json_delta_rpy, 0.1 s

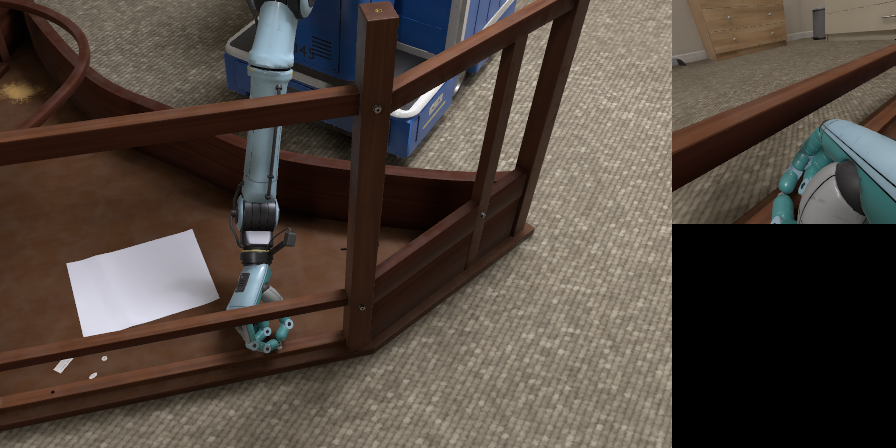R 974 314 50, 10 65 -76, 99 -16 0, 0, tips 20 43 128, 22 65 130, 8 52 86, -12 48 76, -25 46 69. Camera 1666 823 1287, -60 -34 -72, -51 86 2

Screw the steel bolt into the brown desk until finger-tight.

{"arm": {"position": {"x": 0.1, "y": -0.2, "z": 0.0}, "rotation": {"roll": -0.1, "pitch": 0.0, "yaw": -4.8}, "middle": {"middle_x": 0.1, "middle_y": 0.1, "middle_z": -2.4}, "little": {"little_x": 0.2, "little_y": 1.0, "little_z": -1.8}}}
